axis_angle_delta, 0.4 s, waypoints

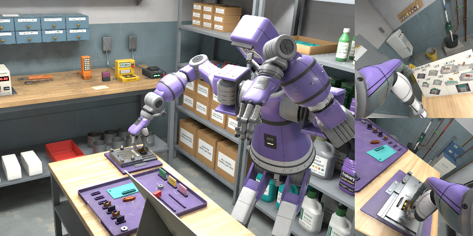R 196 -558 65, -12 6 -99, 90 -40 -14, 12, tips 17 27 124, 17 64 126, 7 45 63, -10 44 55. L 569 123 454, 0 0 -100, -100 0 0, 96, tips 15 12 123, 21 -106 124, 4 -106 125, -13 -107 122. Base. Camera 1483 504 834, -78 -52 -35, -57 82 4

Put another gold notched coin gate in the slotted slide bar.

right position: 0.1 -0.3 -0.1; gripper: 0.0; thumb: 0.2 2.0 -0.6; index: 0.2 -2.1 -0.7; ring: 0.0 0.0 0.0
left position: 0.0 0.0 0.0
base: 0.0 0.0 0.0
